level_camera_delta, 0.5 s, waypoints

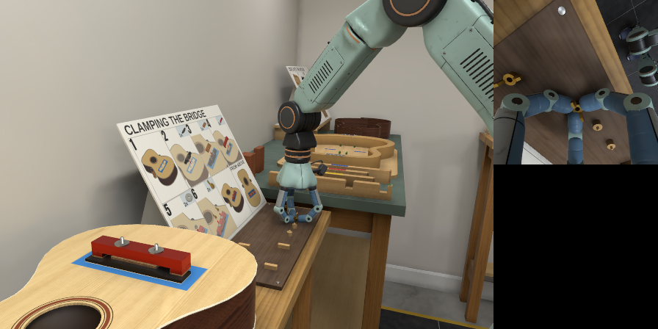R 122 355 873, 1 100 -1, 15 -1 -99, 9, tips 0 -11 131, 12 7 133, -10 5 132. Base. Camera 354, 0 24 97, 100 -2 0

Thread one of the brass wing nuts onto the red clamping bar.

R498463498500501500491t500502499i494498497m505499498 B500500500
